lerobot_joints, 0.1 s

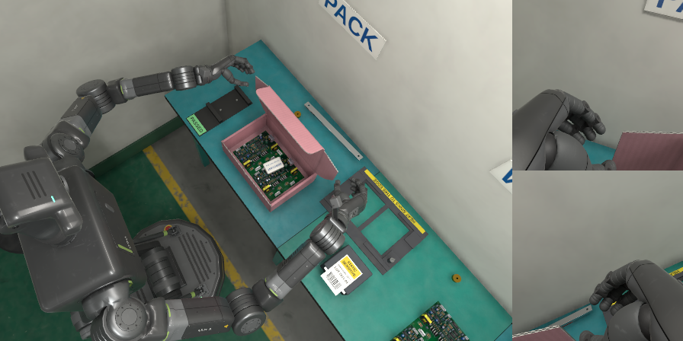R joints 49 20 -22 72 46 -49 56, 705 -154 234, 34 78 -52, 92 -40 0, 32, tips 15 23 124, 21 70 126, 4 70 125, -12 71 122, -28 73 109. L joints 31 53 -27 100 24 -37 93, 618 327 233, 64 -53 -56, -74 -63 -25, 32, tips 15 -23 124, 21 -70 125, 4 -71 125, -12 -71 122, -28 -73 109. Torso joints 334. Base. Camera 288 -314 1244, 18 30 -94, 88 -47 1
{"right_j1.pos": 49.3, "right_j2.pos": 20.5, "right_j3.pos": -21.8, "right_j4.pos": 71.9, "right_j5.pos": 45.7, "right_j6.pos": -48.7, "right_j7.pos": 56.2, "right_grip.pos": 33, "right_thumb_x.pos": 14.9, "right_thumb_y.pos": 23.3, "right_thumb_z.pos": 124.2, "right_index_x.pos": 21.1, "right_index_y.pos": 70.2, "right_index_z.pos": 125.6, "right_middle_x.pos": 3.9, "right_middle_y.pos": 70.5, "right_middle_z.pos": 125.1, "right_ring_x.pos": -12.4, "right_ring_y.pos": 71.1, "right_ring_z.pos": 121.6, "right_little_x.pos": -27.8, "right_little_y.pos": 73.3, "right_little_z.pos": 109.3, "left_j1.pos": 31.3, "left_j2.pos": 52.7, "left_j3.pos": -26.8, "left_j4.pos": 99.6, "left_j5.pos": 23.7, "left_j6.pos": -37.2, "left_j7.pos": 92.6, "left_grip.pos": 33, "left_thumb_x.pos": 15.2, "left_thumb_y.pos": -23.5, "left_thumb_z.pos": 124.5, "left_index_x.pos": 21.0, "left_index_y.pos": -70.3, "left_index_z.pos": 125.4, "left_middle_x.pos": 4.1, "left_middle_y.pos": -70.7, "left_middle_z.pos": 125.5, "left_ring_x.pos": -12.3, "left_ring_y.pos": -71.0, "left_ring_z.pos": 121.7, "left_little_x.pos": -27.5, "left_little_y.pos": -73.0, "left_little_z.pos": 109.3, "t1.pos": 334.2, "forward.pos": 0.0, "left.pos": 0.0, "turn_left.pos": 0.0}

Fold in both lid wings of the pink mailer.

{"right_j1.pos": 48.9, "right_j2.pos": 19.8, "right_j3.pos": -22.0, "right_j4.pos": 73.5, "right_j5.pos": 43.2, "right_j6.pos": -49.2, "right_j7.pos": 58.7, "right_grip.pos": 33, "right_thumb_x.pos": 15.1, "right_thumb_y.pos": 23.3, "right_thumb_z.pos": 124.2, "right_index_x.pos": 21.1, "right_index_y.pos": 70.1, "right_index_z.pos": 125.7, "right_middle_x.pos": 4.1, "right_middle_y.pos": 70.9, "right_middle_z.pos": 125.2, "right_ring_x.pos": -12.5, "right_ring_y.pos": 71.8, "right_ring_z.pos": 121.7, "right_little_x.pos": -27.7, "right_little_y.pos": 73.1, "right_little_z.pos": 109.3, "left_j1.pos": 37.8, "left_j2.pos": 54.4, "left_j3.pos": -31.6, "left_j4.pos": 94.7, "left_j5.pos": 37.7, "left_j6.pos": -38.1, "left_j7.pos": 90.9, "left_grip.pos": 34, "left_thumb_x.pos": 15.4, "left_thumb_y.pos": -23.3, "left_thumb_z.pos": 124.5, "left_index_x.pos": 21.1, "left_index_y.pos": -69.4, "left_index_z.pos": 125.4, "left_middle_x.pos": 4.1, "left_middle_y.pos": -70.7, "left_middle_z.pos": 125.5, "left_ring_x.pos": -12.6, "left_ring_y.pos": -71.8, "left_ring_z.pos": 121.1, "left_little_x.pos": -27.4, "left_little_y.pos": -73.4, "left_little_z.pos": 109.4, "t1.pos": 333.0, "forward.pos": 0.1, "left.pos": 0.1, "turn_left.pos": 0.0}
